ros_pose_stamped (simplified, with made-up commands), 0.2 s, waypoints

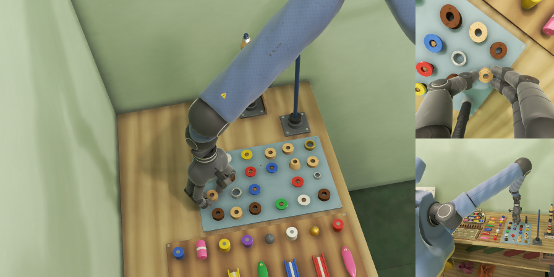R 771 -514 21, 1 0 -100, 84 54 1, 21, tips 0 -23 175, 15 21 177, -15 21 177. Base. Camera 696 201 1220, 5 -60 -80, -99 6 -11
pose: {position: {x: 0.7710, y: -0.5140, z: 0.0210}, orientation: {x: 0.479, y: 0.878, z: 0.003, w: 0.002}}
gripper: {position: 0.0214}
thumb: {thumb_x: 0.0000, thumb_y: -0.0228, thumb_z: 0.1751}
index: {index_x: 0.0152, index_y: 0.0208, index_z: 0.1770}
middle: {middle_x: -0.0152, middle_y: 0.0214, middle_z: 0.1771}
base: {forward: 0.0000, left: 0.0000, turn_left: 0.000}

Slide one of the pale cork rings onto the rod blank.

pose: {position: {x: 0.7713, y: -0.5142, z: 0.0195}, orientation: {x: 0.477, y: 0.879, z: 0.004, w: 0.002}}
gripper: {position: 0.0066}
thumb: {thumb_x: 0.0000, thumb_y: -0.0105, thumb_z: 0.1714}
index: {index_x: 0.0152, index_y: 0.0119, index_z: 0.1750}
middle: {middle_x: -0.0152, middle_y: 0.0114, middle_z: 0.1741}
base: {forward: -0.0001, left: -0.0001, turn_left: 0.000}
